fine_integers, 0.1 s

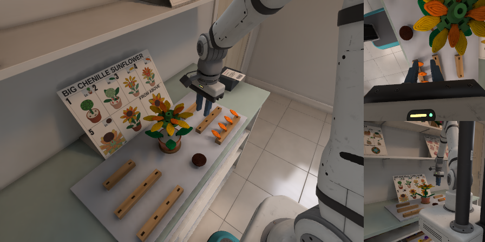R 467 -214 201, -1 4 -100, 99 -17 -1, 26. Base. Camera 218 222 644, 43 -55 -71, -78 -63 2
46723,-21376,20085,-23741,-20003,-372,2644,0,0,0

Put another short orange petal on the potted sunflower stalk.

45874,-23022,18711,-26969,-15639,-318,2644,-2,0,0
